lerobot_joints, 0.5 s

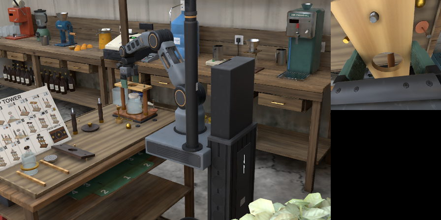R joints 17 36 78 0 68 164, 565 -155 204, -4 0 -100, -1 -100 0, 83. Torso joints 537. Base. Camera -904 1451 833, 57 -75 -34, -80 -60 -4
{"j1.pos": 17.0, "j2.pos": 35.8, "j3.pos": 77.8, "j4.pos": -0.4, "j5.pos": 68.4, "j6.pos": 164.0, "grip.pos": 89, "t1.pos": 537.3, "forward.pos": 0.0, "left.pos": 0.0, "turn_left.pos": 0.0}

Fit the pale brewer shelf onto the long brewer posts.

{"j1.pos": 17.1, "j2.pos": 36.1, "j3.pos": 78.0, "j4.pos": -0.3, "j5.pos": 67.8, "j6.pos": 163.8, "grip.pos": 100, "t1.pos": 537.3, "forward.pos": 0.0, "left.pos": 0.0, "turn_left.pos": 0.0}
